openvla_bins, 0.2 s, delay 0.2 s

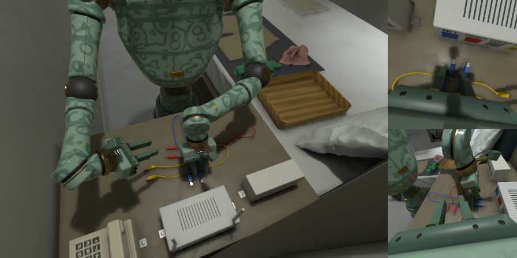R -131 57 603, 71 -19 68, 61 65 -45, 30. L 23 145 700, 8 81 58, -95 23 -19, 30. Base. Camera 702, 2 -58 -82

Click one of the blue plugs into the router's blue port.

128 128 128 128 128 128 70 128 132 135 128 128 128 70 128 128 128
